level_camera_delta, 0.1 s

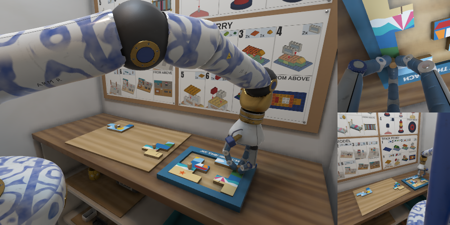R 204 309 488, -8 99 10, -22 -11 97, 8, tips 0 -13 146, 10 5 146, -11 5 146. Base. Camera 350, 0 28 96, 100 1 0

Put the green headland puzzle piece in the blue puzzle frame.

R500502500500500500492t500502499i498499499m502498499
